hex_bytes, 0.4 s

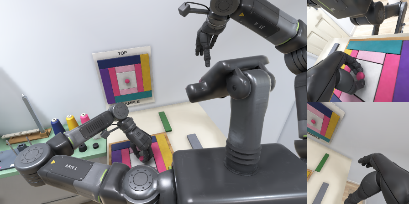R 162 227 620, 0 100 0, -3 0 100, 96, tips 15 -12 123, 21 106 124, 4 106 125, -13 107 122, -28 104 102. L -90 607 503, -1 100 0, -86 -1 51, 18, tips 15 -29 124, 24 -62 126, 7 -62 125, -10 -42 56, -22 -41 51. Base. Camera 640, -4 55 84, 100 7 0

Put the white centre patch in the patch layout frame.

80080080080080080000080080080080080080080080080080080080080080080081584965D800800800BE57F982E8048057C38058007C5806800800800800800800800800800
